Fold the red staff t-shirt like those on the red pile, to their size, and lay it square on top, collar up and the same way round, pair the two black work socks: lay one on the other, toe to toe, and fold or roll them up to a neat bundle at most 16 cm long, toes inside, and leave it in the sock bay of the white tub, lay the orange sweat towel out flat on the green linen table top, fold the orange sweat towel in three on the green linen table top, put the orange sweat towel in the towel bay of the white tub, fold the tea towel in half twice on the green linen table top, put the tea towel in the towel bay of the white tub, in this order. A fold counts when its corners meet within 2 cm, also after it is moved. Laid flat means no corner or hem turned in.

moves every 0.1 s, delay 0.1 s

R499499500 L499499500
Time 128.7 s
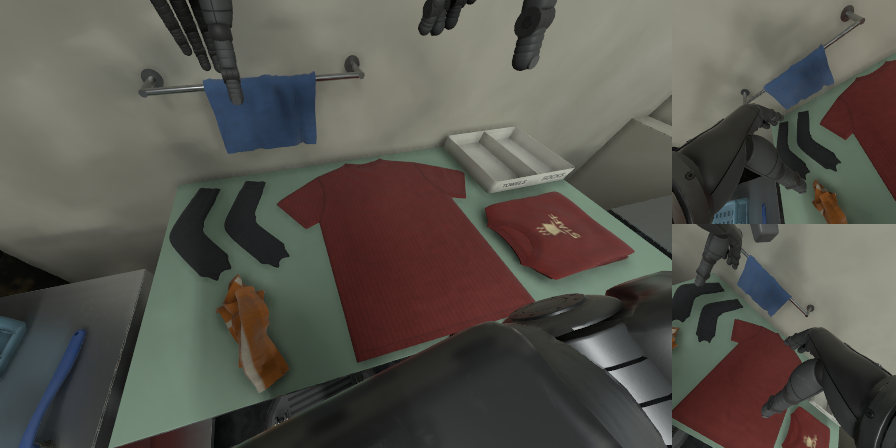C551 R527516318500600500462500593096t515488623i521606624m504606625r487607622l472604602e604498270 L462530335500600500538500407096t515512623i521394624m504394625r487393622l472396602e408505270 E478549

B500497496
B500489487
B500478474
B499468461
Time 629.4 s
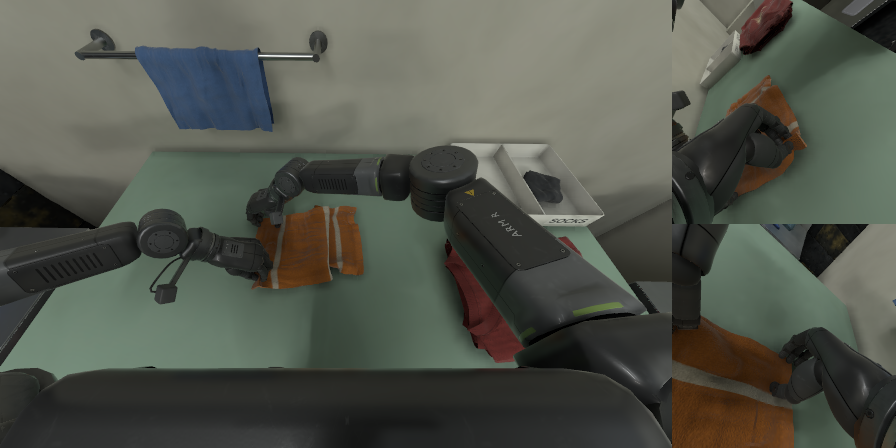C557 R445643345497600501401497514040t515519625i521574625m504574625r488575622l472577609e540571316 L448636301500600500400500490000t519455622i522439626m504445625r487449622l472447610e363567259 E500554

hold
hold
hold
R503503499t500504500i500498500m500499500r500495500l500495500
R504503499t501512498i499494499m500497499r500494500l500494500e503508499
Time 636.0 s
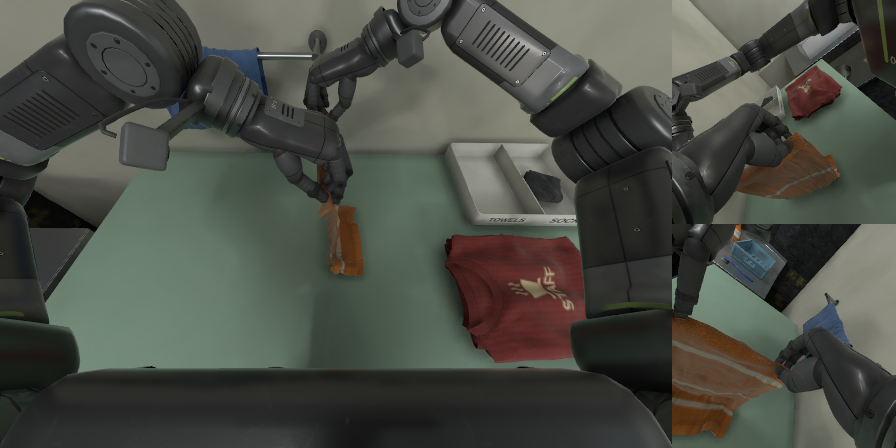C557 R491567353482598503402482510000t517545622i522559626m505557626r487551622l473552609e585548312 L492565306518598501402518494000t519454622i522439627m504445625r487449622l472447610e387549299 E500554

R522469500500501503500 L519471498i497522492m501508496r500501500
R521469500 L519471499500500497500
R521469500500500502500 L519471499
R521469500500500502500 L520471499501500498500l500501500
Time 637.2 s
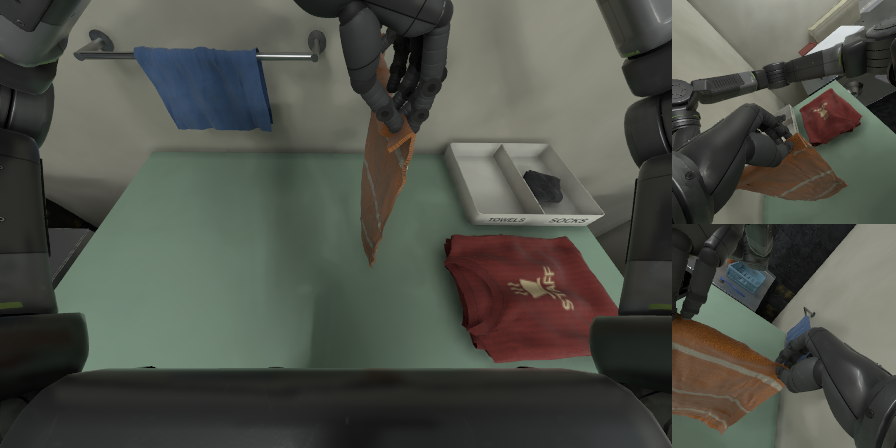C557 R512536353474597503404474511000t517545622i522560626m505557626r487551622l473552609e593537306 L512536305525597501403525494000t519454622i522440627m504445625r487450622l472449610e407531308 E500554

Lt500478489
hold
hold
hold
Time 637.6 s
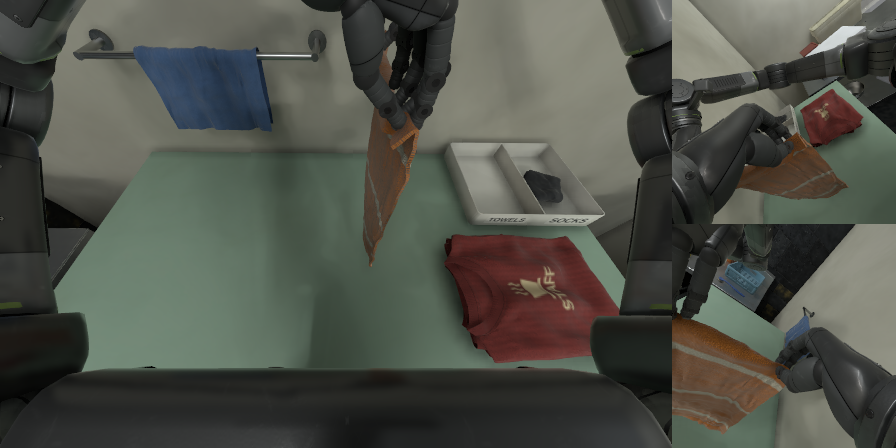C557 R513535353474597503404474511000t517545622i522560626m505557626r487551622l473552609e593537306 L512535305526597501404526494000t519454622i522439627m504445625r487450622l472449610e407531308 E500554

hold
hold
hold
hold
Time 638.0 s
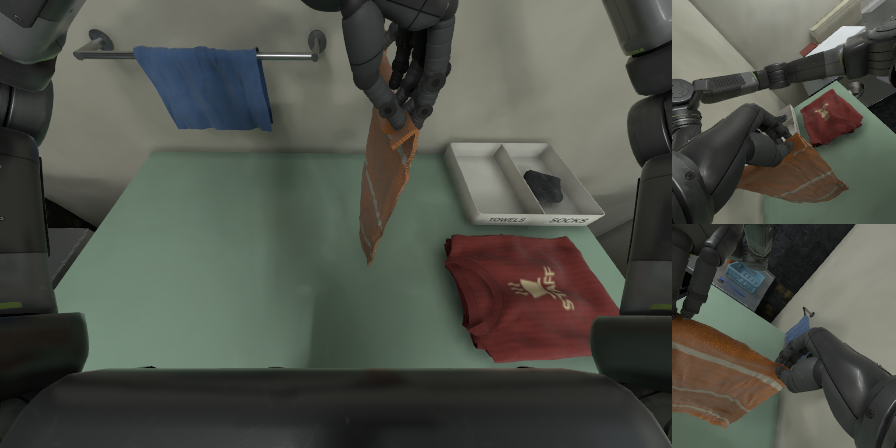C557 R513535353474597503404474511000t517545622i522560626m505557626r487551622l473552609e593537306 L512535305526597501404526494000t519454622i522439627m504445625r487450622l472449610e407531308 E500554

hold
hold
hold
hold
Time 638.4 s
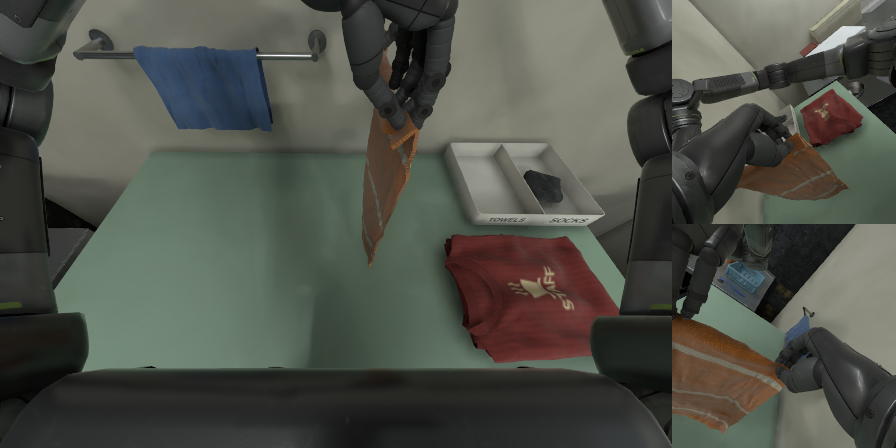C557 R513535353474597503404474511000t517545622i522560626m505557626r487551622l473552609e593537306 L512535305526597501404526494000t519454622i522439627m504445625r487450622l472449610e407531308 E500554

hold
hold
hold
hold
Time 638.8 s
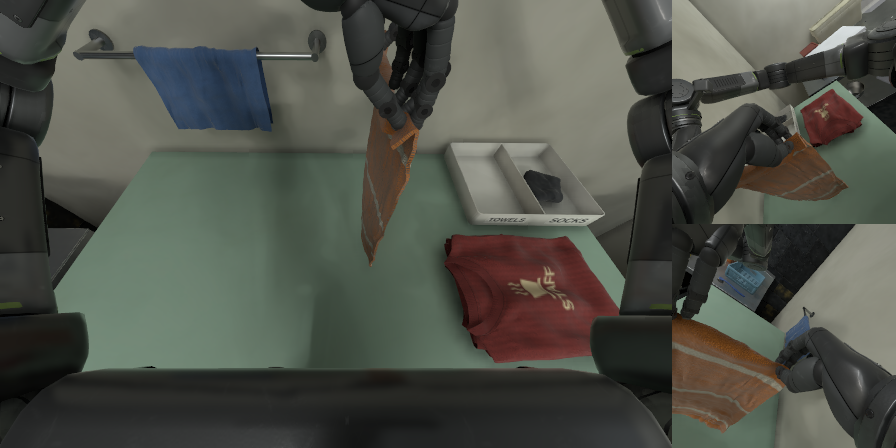C557 R513535353474597503404474511000t517545622i522560626m505557626r487551622l473552609e593537306 L512535305526597501404526494000t519454622i522439627m504445625r487450622l472449610e407531308 E500554

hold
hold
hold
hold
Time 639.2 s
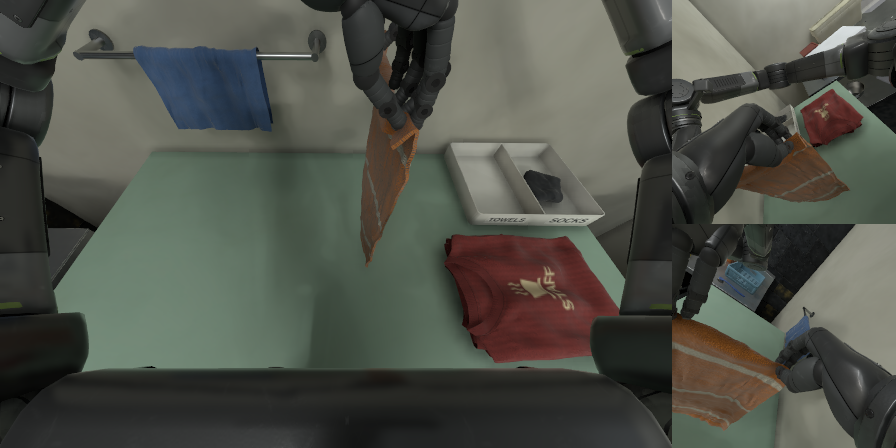C557 R513535353474597503404474511000t517545622i522560626m505557626r487551622l473552609e593537306 L512535305526597501404526494000t519454622i522439627m504445625r487450622l472449610e407531308 E500554

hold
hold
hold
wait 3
R496502500 L497502499
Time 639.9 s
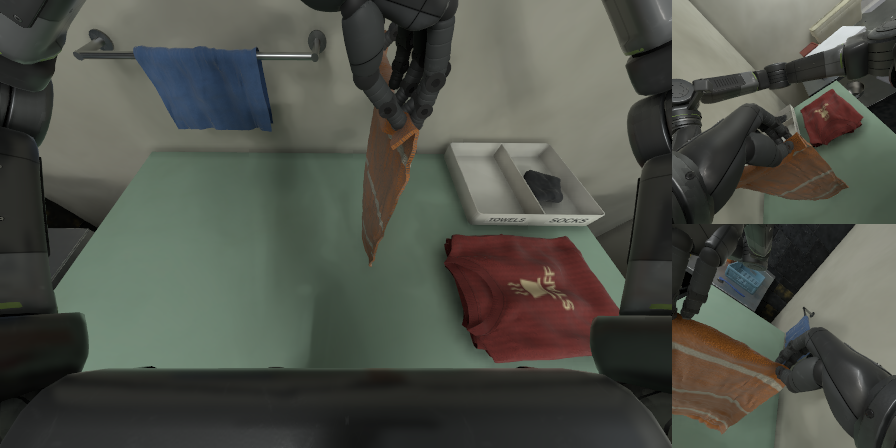C557 R513535353474597503404474511000t517545622i522560626m505557626r487551622l473552609e593537306 L512535305526597501404526494000t519454622i522439627m504445625r487450622l472449610e407531308 E500554

R493505500 L494505499
R487509500500500499500 L487509499500500501500
R481513501500500498500 L482512499
R475515501500500497500 L476514499500500502500
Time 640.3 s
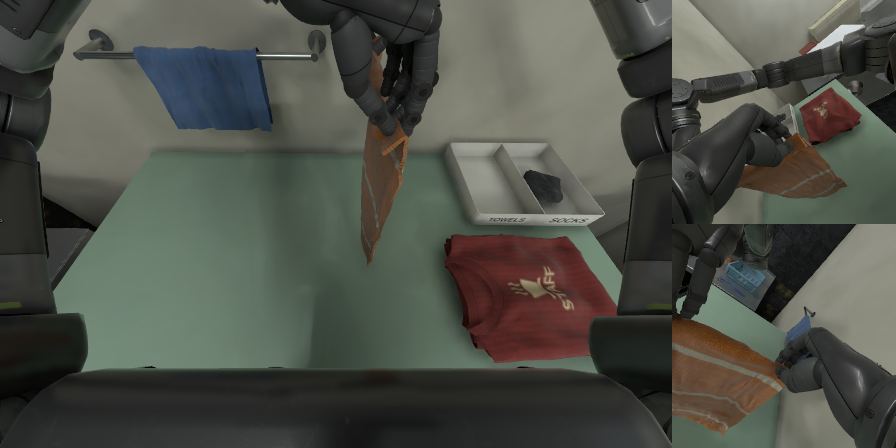C557 R511537353474597503404474511000t517545622i522560626m505557626r487551622l473552609e592538306 L510537305525597501403525494000t519454622i522439627m504445625r487450622l472449610e405532308 E500554

R472516500500500497500 L474515499500500503500
R472515500500500497500 L473515499500500503500
R473516500500500497500 L474516498500500503500
R475517500500500497500e485500507 L475518498500501503500
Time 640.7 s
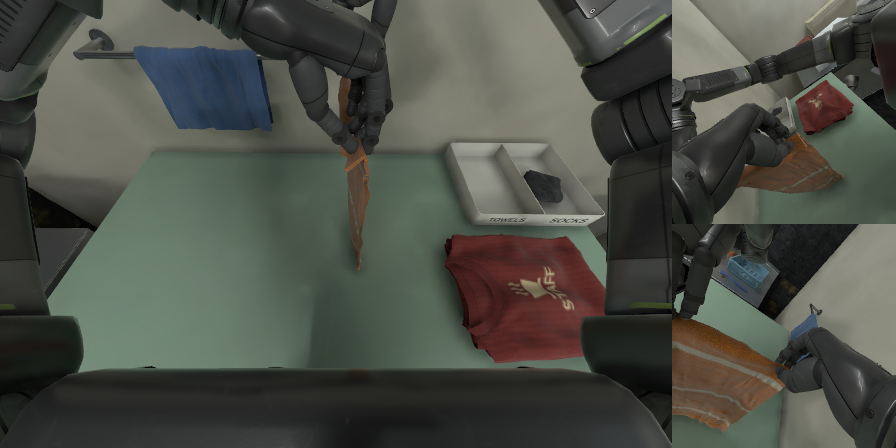C557 R500544353479598503403479510000t517545622i522559626m505557626r487551622l473552609e587539309 L500544306522598501403522493000t519454622i522439627m504445625r487450622l472449610e398537305 E500554

R477520500500500497500e486500506 L477520499500500504500
R478522500500501497500 L479522499499500504500
R479523499500501497500 L480523499499500504500
R480524499500500497500 L481524498500500504500
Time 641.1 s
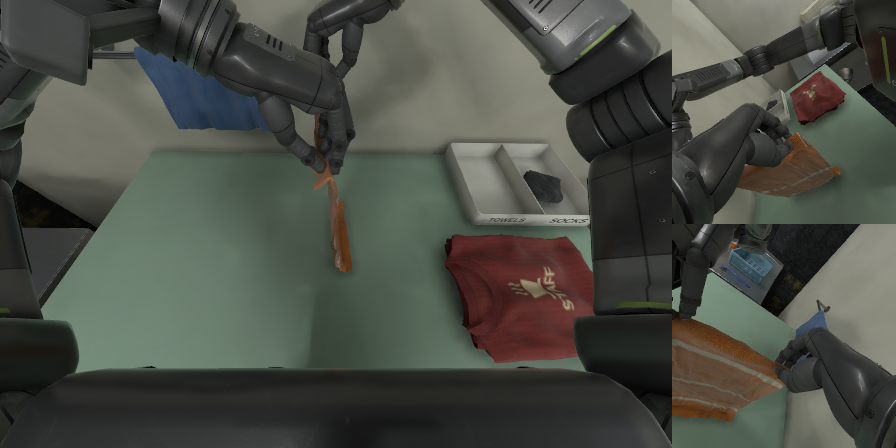C557 R491552353483598502402483511000t517545622i522559626m505557626r487551622l473552609e582539312 L491552306518598501402518494000t519455622i522440627m504445625r487450622l472449610e390542300 E500554

R480524500500500497500r500499500 L481524498500500504500e484511487
R481523500500500497500 L482524499500500503500e482511485
R481523500500500497500 L482524499500500503500
R482524500500500497500 L482524499500500503500
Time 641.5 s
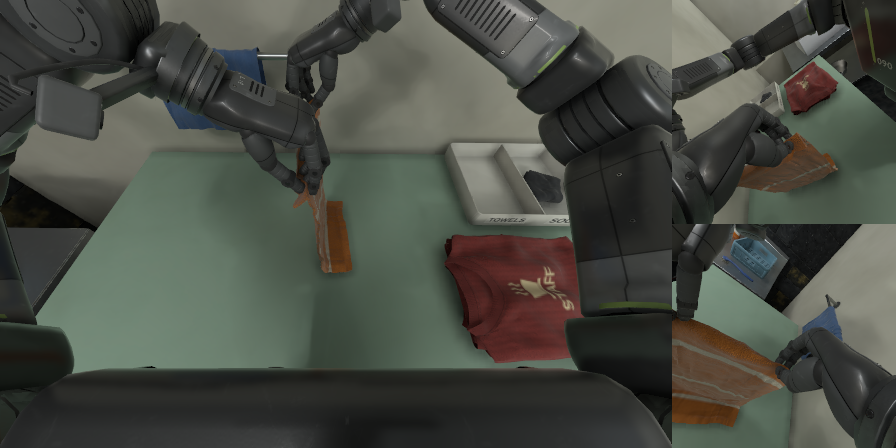C557 R484561353487599502401487511000t517544622i522559626m505557626r487550622l473552609e577542314 L483561306513599501401514494000t519455622i522440627m504445625r487450622l472449610e384547295 E500554

R482524500500500497500 L483525499500500504500
R484523500500501497500 L484524499499500504500
R485520499500501497500 L486521498
R490516500 L490516499500500502500
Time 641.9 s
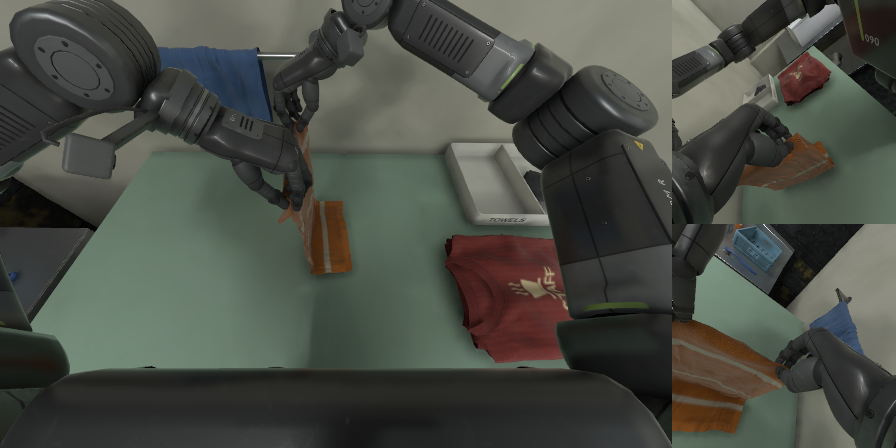C557 R477571353491600501401491511000t517544622i522559626m505557626r487550622l473552609e571545316 L477571306509600500401509494000t519455622i522440627m504445625r487450622l472449610e379552290 E500554

R494509500500500499500 L494510499500500502500
R499504500 L498505499
hold
hold
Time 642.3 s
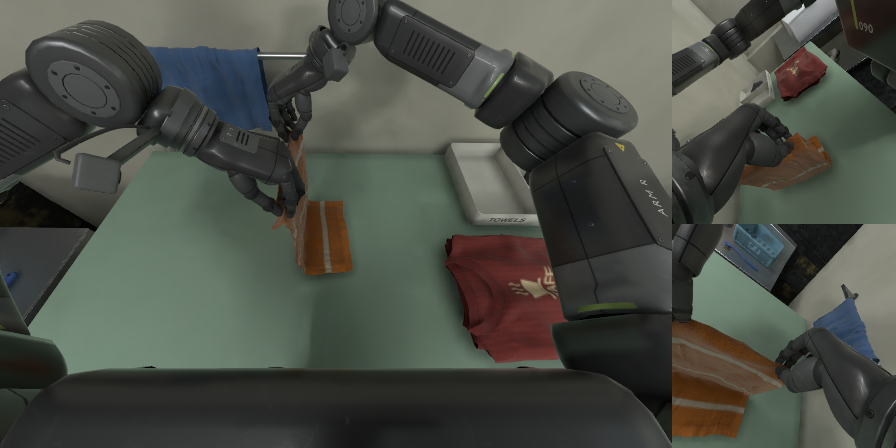C557 R474575353493600501401493511000t517544622i522559626m505557626r487550622l473552609e568547317 L474575306507600500400507494000t519455622i522440627m504445625r487450622l472449610e377554287 E500554

hold
L501499498
hold
hold
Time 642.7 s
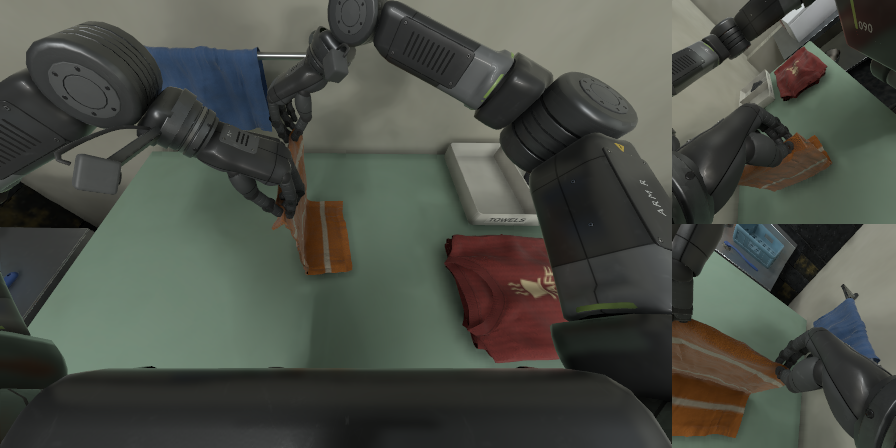C557 R474575353493600501401493511000t517544622i522559626m505557626r487550622l473552609e568547317 L474575306507600500400507494000t519455622i522440627m504445625r487450622l472449610e377554287 E500554

hold
hold
hold
hold
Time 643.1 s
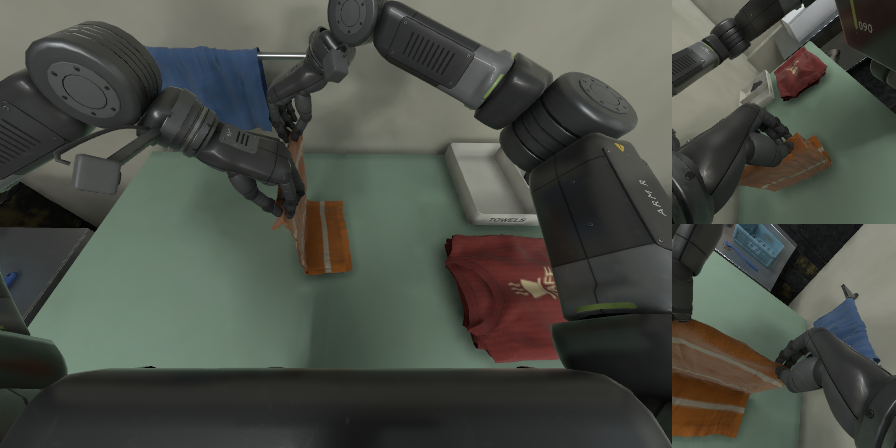C557 R474575353493600501401493511000t517544622i522559626m505557626r487550622l473552609e568547317 L474575306507600500400507494000t519455622i522440627m504445625r487450622l472449610e377554287 E500554

hold
hold
hold
hold
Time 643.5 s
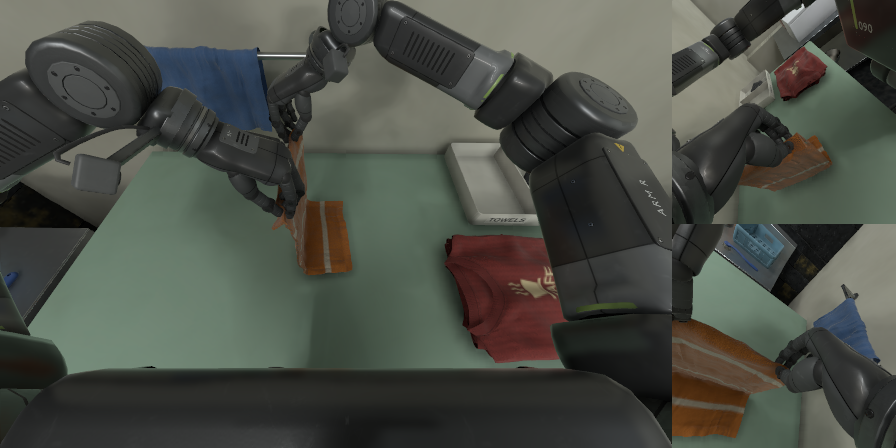C557 R474575353493600501401493511000t517544622i522559626m505557626r487550622l473552609e568547317 L474575306507600500400507494000t519455622i522440627m504445625r487450622l472449610e377554287 E500554

hold
hold
hold
hold
hold
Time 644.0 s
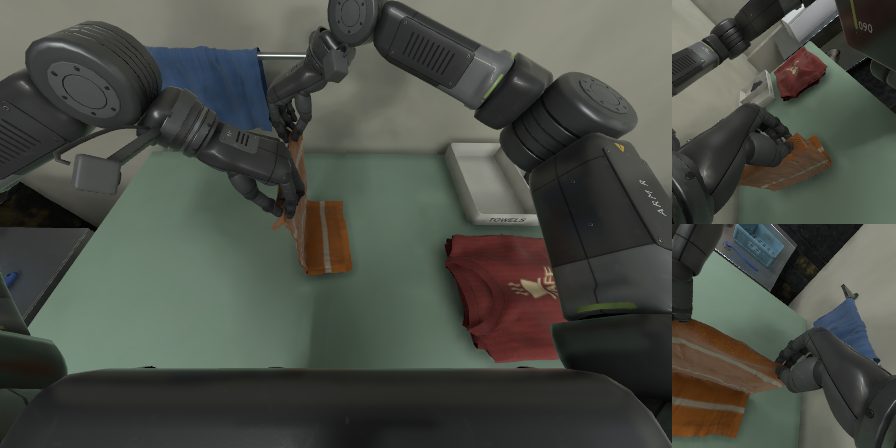C557 R474575353493600501401493511000t517544622i522559626m505557626r487550622l473552609e568547317 L474575306507600500400507494000t519455622i522440627m504445625r487450622l472449610e377554287 E500554

hold
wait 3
R496499500500499499500 L497501500500499501500
R490500501e487495502 L492503501500499502500
R482503503500497497500 L486506504500497503500
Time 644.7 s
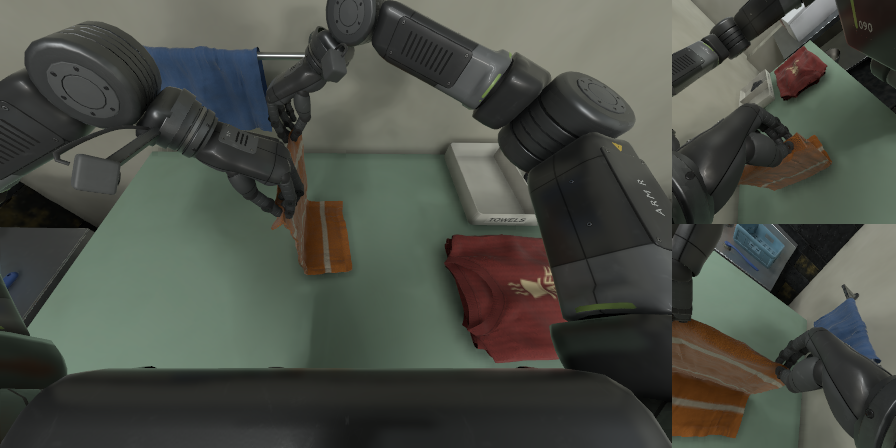C557 R473575353493600500401493510000t517544622i522559626m505557626r487550622l473552609e567547317 L473575306507600500400507493000t519455622i522440627m504445625r487450622l472449610e376554287 E500554

R480506505500496496500 L484509506500496504500
R483509506500496496500 L491511508499495505500
R493510507500496496500 L501511508499496504500
R510511507 L516511507
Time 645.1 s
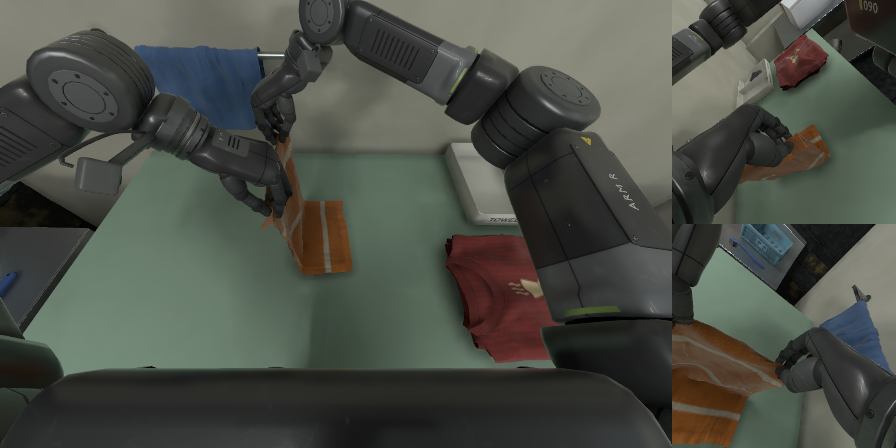C557 R467578356498600500400498506000t517544622i522559626m505557626r487550622l473552609e558546318 L469579309502600500401502488000t519455622i522440627m504445625r487450622l472449610e375555284 E500554

R523511507 L525512506
R528513505 L528513504
R526514503 L526514502e514502516
R523516501 L523516500e513503514
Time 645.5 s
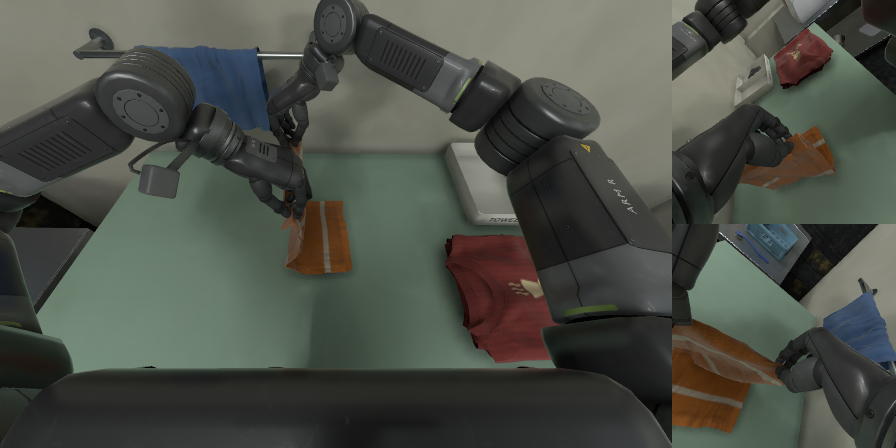C557 R474583358500600500400500504000t517544622i522559626m505557626r487550622l473552609e560549318 L476584311500600499401500487000t519455622i522440627m504445625r487450622l472449610e380556291 E500554

R522516501 L521517500e515505514
R522518501 L521519500
R523518501 L522519501
R523519501e518509496 L522519500
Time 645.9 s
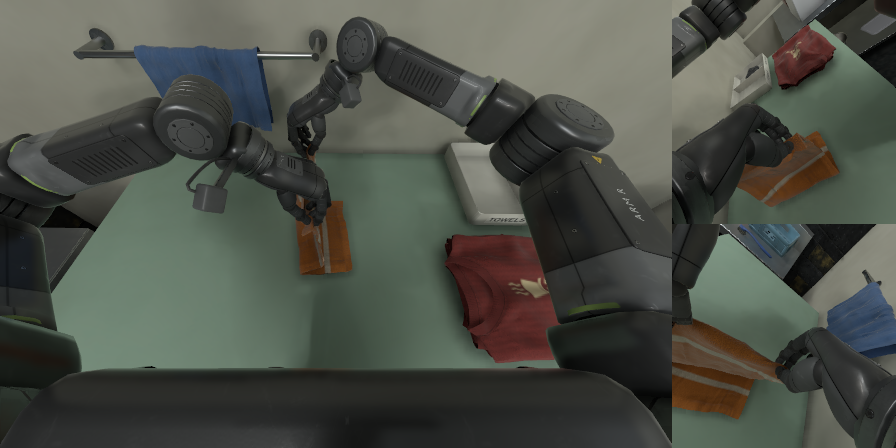C557 R482590359500600500400500504000t517544622i522559626m505557626r487550622l473552609e568553317 L484591312500600499401500487000t519455622i522440627m504445625r487450622l472449610e385558296 E500554

R522519501 L522518500
R521519501 L522519500
R521519501 L521519500
R521518501 L520519500
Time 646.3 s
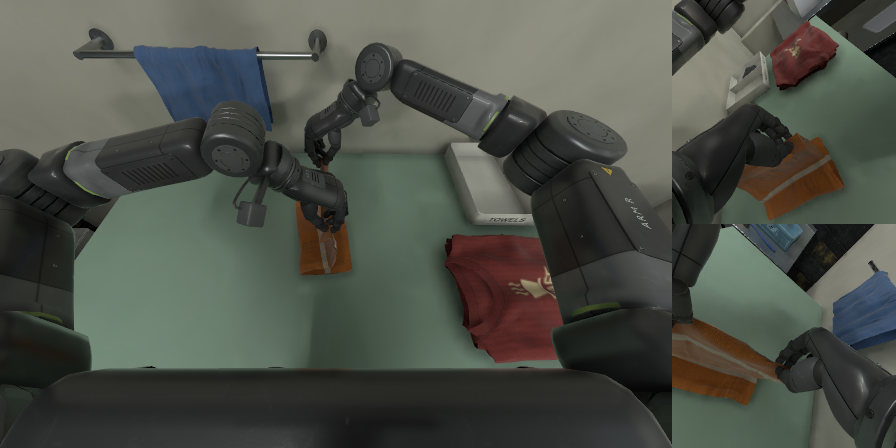C557 R490598360500600500400500504000t517544622i522559626m505557626r487550622l473552609e575557315 L492598312500600499401500487000t519455622i522440627m504445625r487450622l472449610e391562301 E500554

R520519501 L520519500
R520519501 L520519501
R520519501 L520519500
R518518501 L519519500
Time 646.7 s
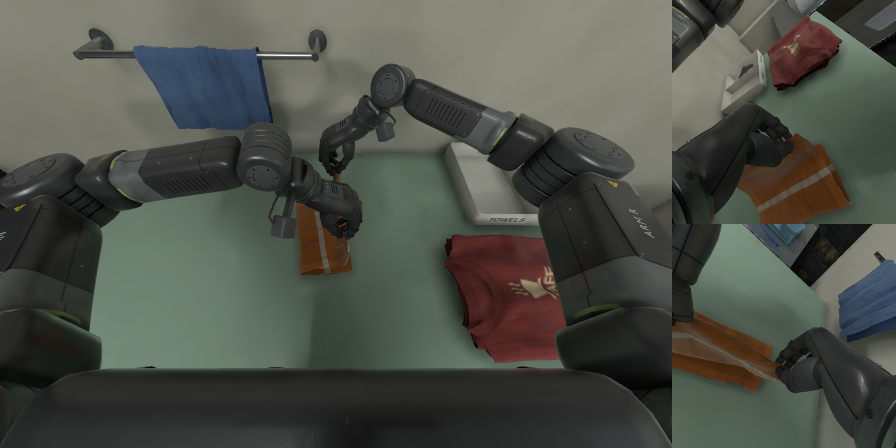C557 R498606360500600500400500504000t517544622i522559626m505557626r487550622l473552609e581562313 L500606313500600499401500487000t519455622i522440627m504445625r487450622l472449610e398567305 E500554

R516517501 L517517500501500500500
R512512500 L512513500
R508507500 L507508500
R503502500
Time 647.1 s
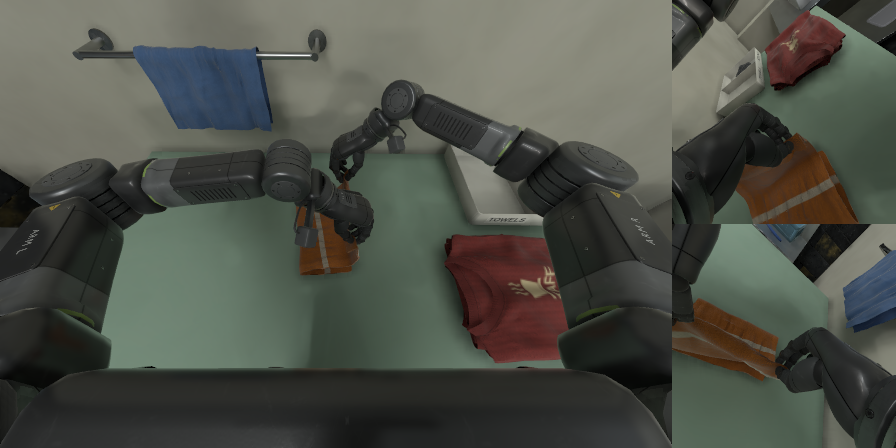C557 R503612361500600500400500504000t517544622i522559626m505557626r487550622l473552609e584566311 L505612314500600500401500487000t519455622i522440627m504445625r487450622l472449610e403571307 E500554

Re500497500 L501501499
hold
R500499499 L500499498
hold
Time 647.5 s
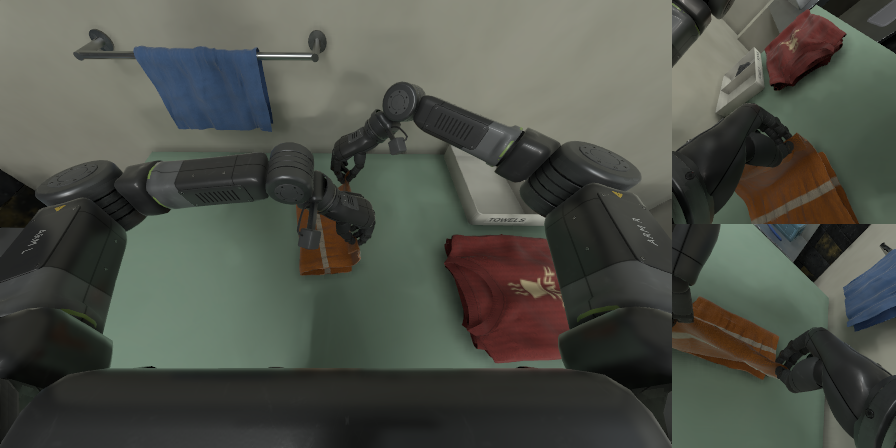C557 R504613361500600500400500504000t517544622i522559626m505557626r487550622l473552609e585565311 L506613314500600500401500487000t519455622i522440627m504445625r487450622l472449610e404572308 E500554

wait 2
R497496499 L498497499
R494493499 L495494498
R489488498 L490488497
R485484497 L486484496
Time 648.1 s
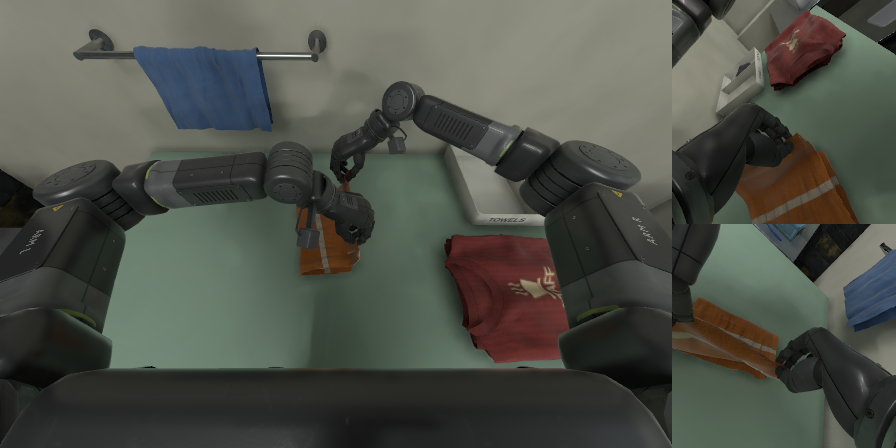C557 R503612361500600500400500504000t517544622i522559626m505557626r487550622l473552609e584565311 L505612314500600500401500487000t519455622i522440627m504445625r487450622l472449610e403571307 E500554

R481480496 L482481496
R479478496 L480480496
R478478496 L479479495
R478478496 L479479495
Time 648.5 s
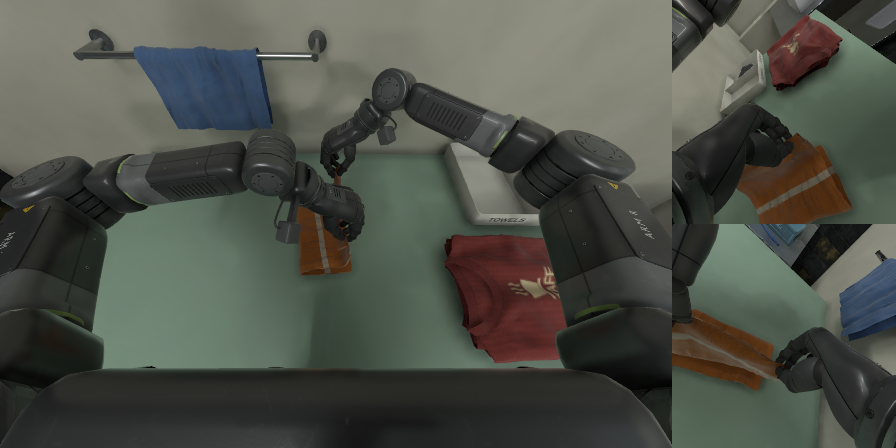C557 R497605360500600500400500504000t517544622i522559626m505557626r487550622l473552609e581562313 L499606313500600500401501487000t519455622i522440627m504445625r487450622l472449610e398567305 E500554

R478478495 L479479495
R477478495 L479479495
R477478495e482485506 L478479495
R475478495e480484506 L477479495e481486485
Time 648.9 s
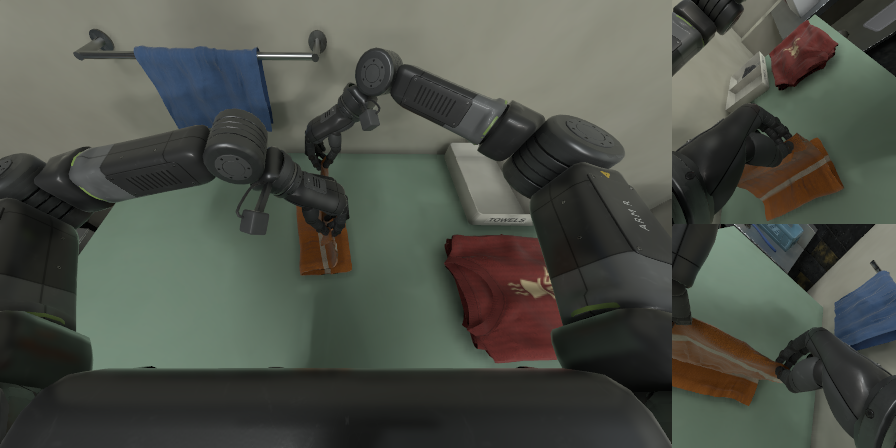C557 R488597358500600500400500504000t517544622i522559626m505557626r487550622l473552609e575558315 L491598311501600500401501487000t519455622i522440627m504445625r487450622l472449610e391563301 E500554

R473476495 L475477495
R471475494 L473477494
R471475494 L472476494
R472477494 L472477494
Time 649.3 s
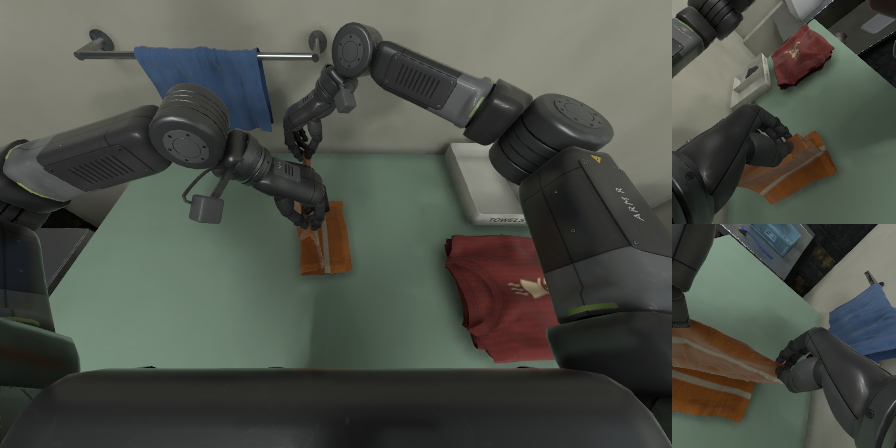C557 R478589357500600500400500504000t517544622i522559626m505557626r487550622l473552609e566552317 L481590310501600501401501487000t519455622i522440627m504445625r487450622l472449610e383558294 E500554

R476480496 L476479495
R483485496 L480483495
R494492498 L488489497
R506500499 L497496498
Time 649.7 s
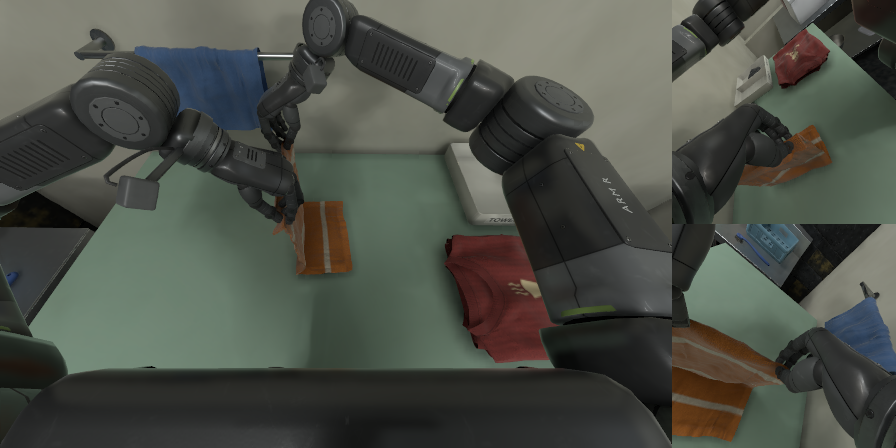C557 R468581355500600500400500504000t517544622i522559626m505557626r487550622l473552609e558548318 L471582308501600501401501487000t519455622i522440627m504445625r487450622l472449610e376555286 E500554

R519508501 L510506500
R527514501e524507498 L521514500
R530516502 L526518501
R528517501 L525519500
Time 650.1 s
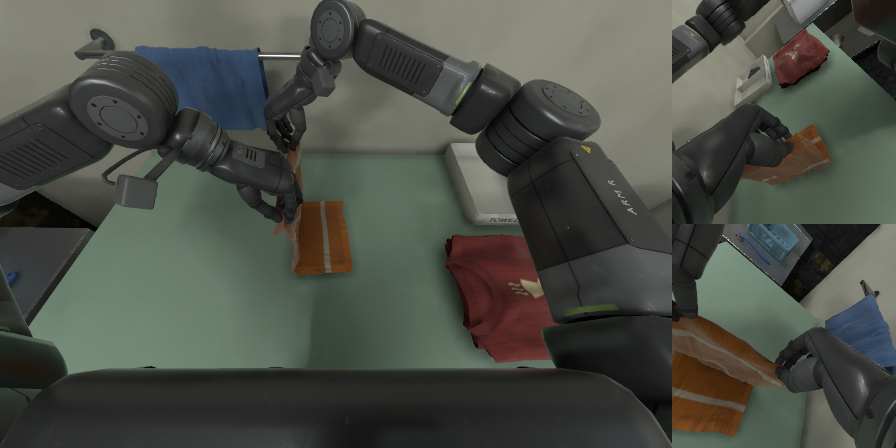C557 R473584355500600500400500504000t517544622i522559626m505557626r487550622l473552609e563549318 L473583308501600500401501487000t519455622i522440627m504445625r487450622l472449610e377556288 E500554

R526518501 L523519500
R524519500 L522519500e515506515
R524519501 L523519500
R525520501 L523520501
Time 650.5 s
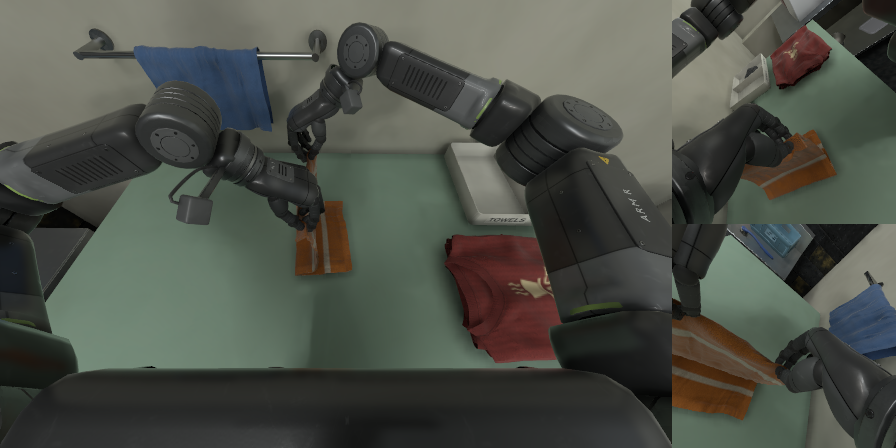C557 R481590356500600500400500504000t517544622i522559626m505557626r487550622l473552609e571553317 L480590309500600500401500487000t519455622i522440627m504445625r487450622l472449610e383559294 E500554

R525519501 L523520501
R524519501 L522520501
R523519501 L522520500
R523520501e516509493 L521521500
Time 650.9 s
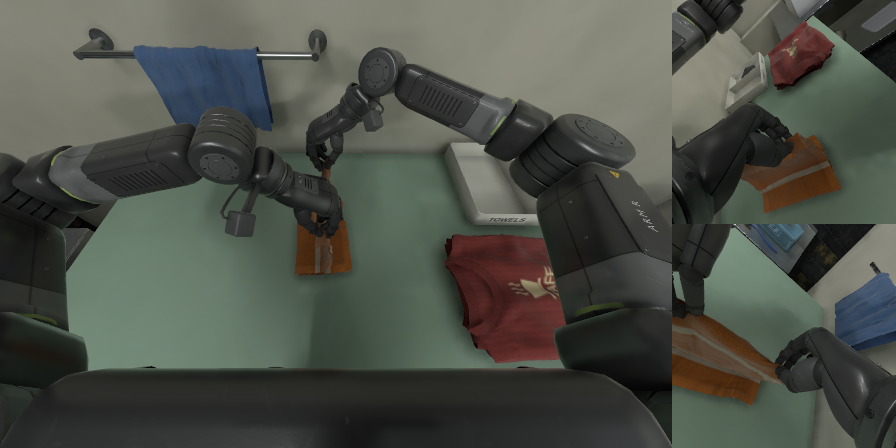C557 R491598357500600500400500504000t517544622i522559626m505557626r487550622l473552609e578558314 L490598310500600500401500487000t519455622i522440627m504445625r487450622l472449610e389563300 E500554

R523520501 L521521500
R522520501 L521521500
R520519501 L520520500
R518517501 L518518500
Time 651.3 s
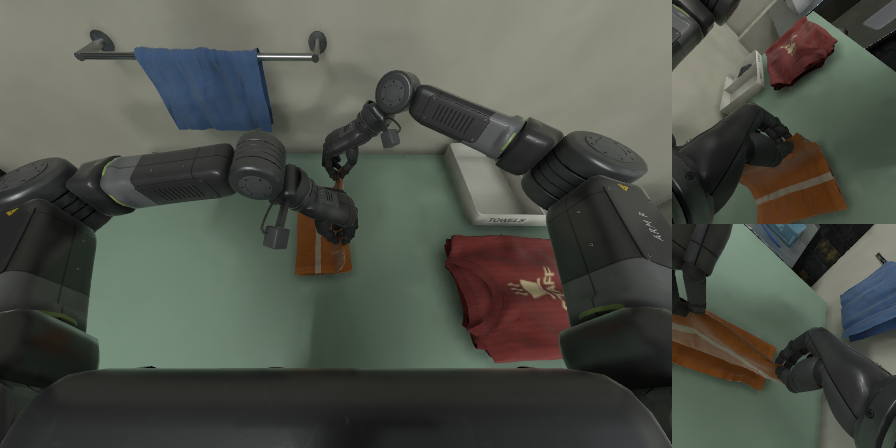C557 R500607357500600500400500504000t517544622i522559626m505557626r487550622l473552609e585563312 L497607310500600500401500487000t519455622i522440627m504445625r487450622l472449610e396568304 E500554

R514513501 L513513500
R509508500 L508509499
R504503500 L504504499
hold
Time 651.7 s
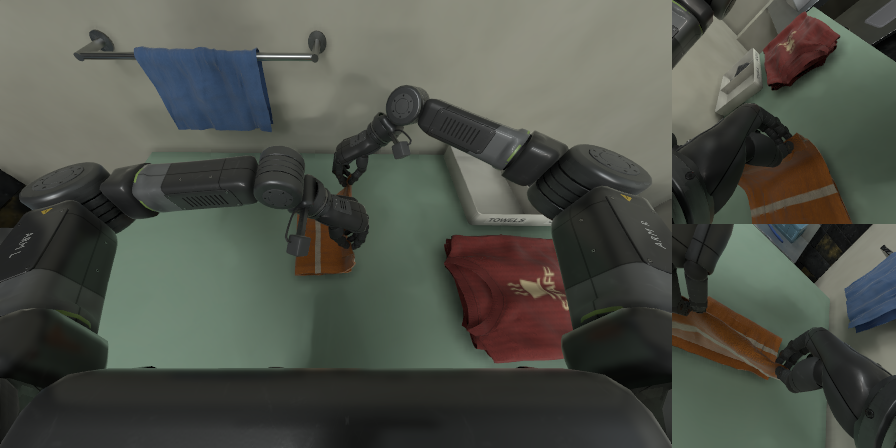C557 R505613358500600500400500504000t517544622i522559626m505557626r487550622l473552609e588566309 L503612311500600500401500487000t519455622i522440627m504445625r487450622l472449610e401571306 E500554

hold
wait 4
R501499499 L502499499
R503500500 L504500499
R507502500 L509502499
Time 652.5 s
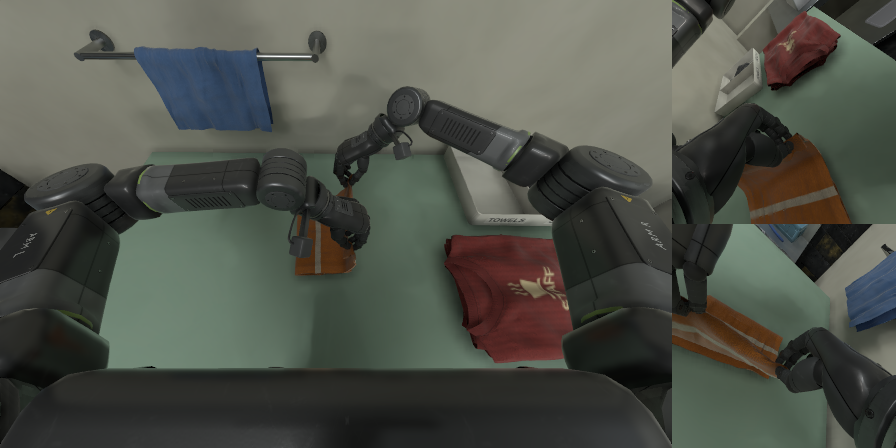C557 R506613358500600500400500504000t517544622i522559626m505557626r487550622l473552609e588566309 L503613311500600500401500487000t519455622i522440627m504445625r487450622l472449610e402572306 E500554

R510505501 L512504500
R511506501 L515505500
R510507501 L514507500
R508507500 L513509499
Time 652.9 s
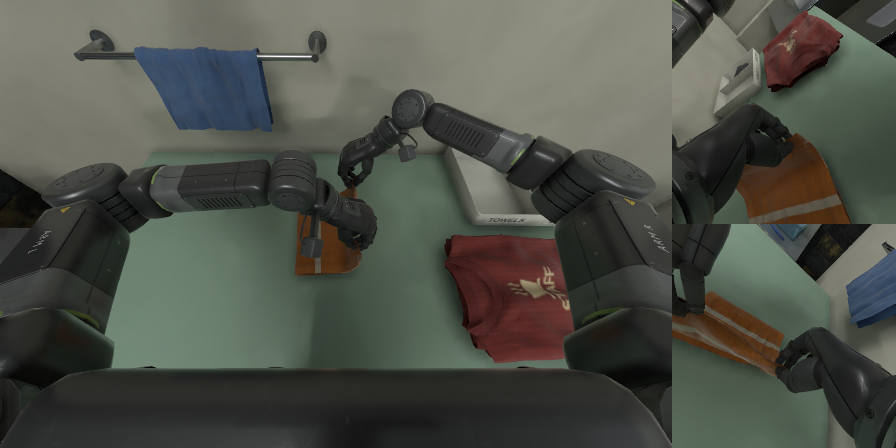C557 R509615359500600500400500504000t517544622i522559626m505557626r487550622l473552609e590567308 L507614312500600500401500487000t519455622i522440627m504445625r487450622l472449610e405573308 E500554

R507508500 L511510499
R505507500 L508507499
R503505500 L504505499
L502502499
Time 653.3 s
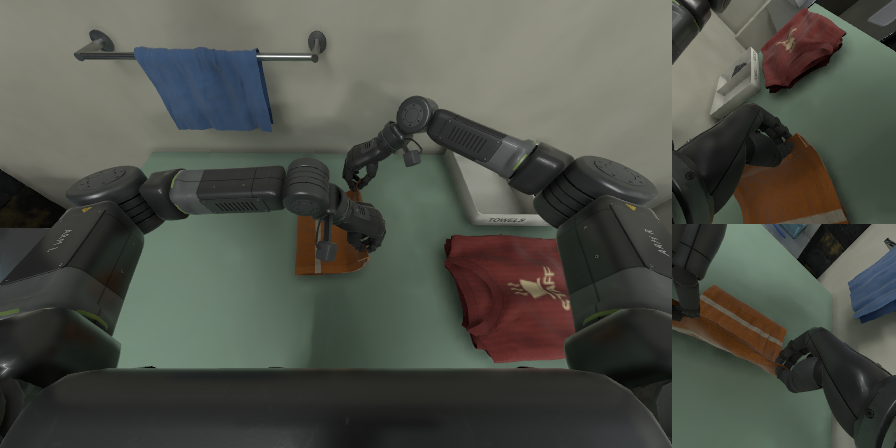C557 R512618359500600500400500504000t517544622i522559626m505557626r487550622l473552609e591569307 L512618312500600500401500487000t519455622i522440627m504445625r487450622l472449610e410575309 E500554

hold
hold
hold
L501499498
L503499499
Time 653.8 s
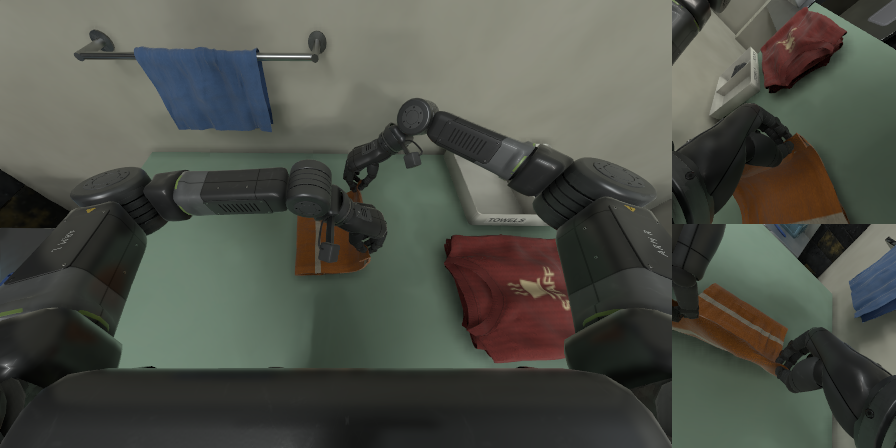C557 R512619359500600500400500504000t517544622i522559626m505557626r487550622l473552609e591569307 L512619312500600500401500487000t519455622i522440627m504445625r487450622l472449610e410576309 E500554

R500499500 L506499499
R501499500 L508499499
R502499500 L509499499
L510499499
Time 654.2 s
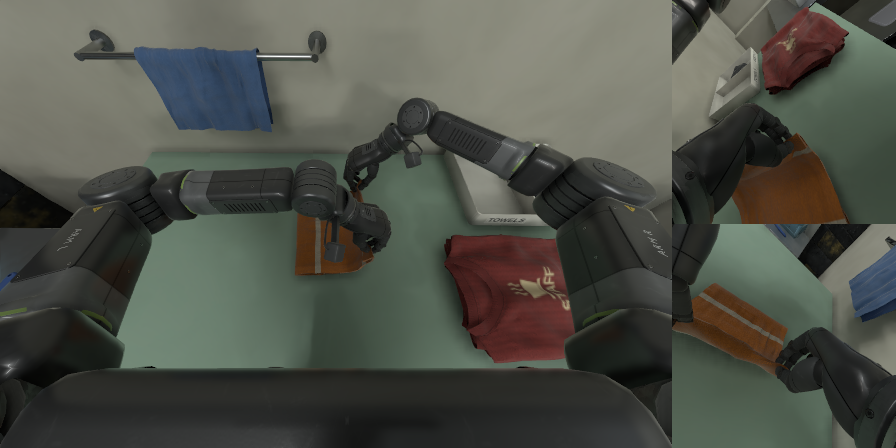C557 R512619359500600500400500504000t517544622i522559626m505557626r487550622l473552609e591569307 L514619312500600500401500487000t519455622i522440627m504445625r487450622l472449610e412576310 E500554

R501499499 L508499499
R501499499 L505499499
hold
hold
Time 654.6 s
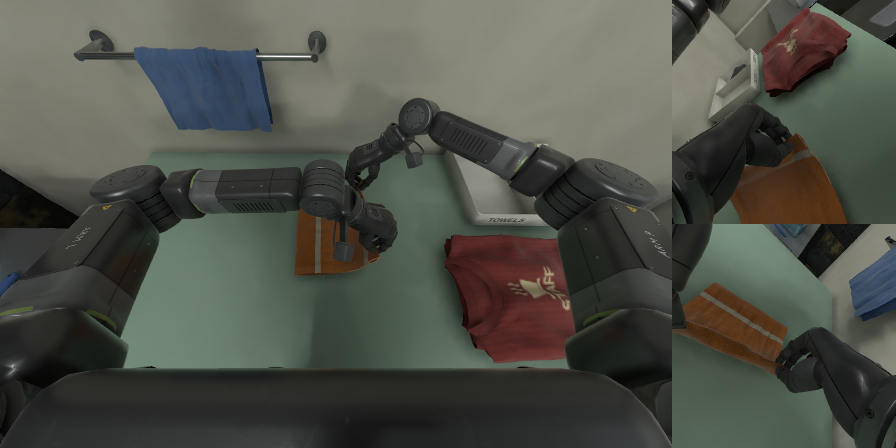C557 R513619359500600500400500504000t517544622i522559626m505557626r487550622l473552609e592570307 L518619312500600500401500487000t519455622i522440627m504445625r487450622l472449610e415577311 E500554

hold
R497497499 L497497498
R494494499 L494496498e494494500
R489489499e495492505 L487492498
R485486498 L481489498
